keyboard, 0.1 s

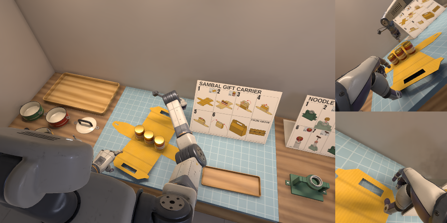R 43 977 738, -6 99 -10, 48 12 87, 38, tips 15 10 114, 15 83 115, 7 43 74, -10 40 66, -22 39 60. L -247 951 425, 20 91 36, -45 41 -79, 54, tips 16 0 125, 15 -94 125, 6 -44 74, -10 -40 66, -22 -39 60. Base. Camera 1836, 0 80 60, 100 0 0

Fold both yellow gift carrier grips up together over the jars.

R> d1 f3 s1 k2 j1 L> a2 r1 w1 i3 l2 thumb -1 0 0
